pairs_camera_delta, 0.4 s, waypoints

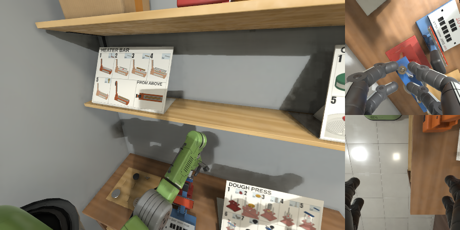R 610 604 230, 0 87 49, 29 -47 83, 126, tips 18 -74 147, 18 74 147, -18 74 147, -18 -74 147. L 108 335 659, 0 87 49, -76 31 -57, 13, tips 18 15 146, 18 -14 146, -18 -14 147, -18 14 146. Base. Camera 873, 0 -87 -49

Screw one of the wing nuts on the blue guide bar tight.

R: position x=+0 y=+0 z=+0 rotation rx=+0.1 ry=+0.0 rz=+0.0 index index_x=+0 index_y=+0 index_z=+0 middle middle_x=+0 middle_y=+0 middle_z=+0 | L: position x=+0 y=+1 z=+2 rotation rx=+0.1 ry=-43.1 rz=-24.7 grip=-1 thumb thumb_x=+0 thumb_y=-1 thumb_z=+0 index index_x=+0 index_y=+0 index_z=+0 middle middle_x=+0 middle_y=+0 middle_z=+0 ring ring_x=+0 ring_y=+0 ring_z=+0
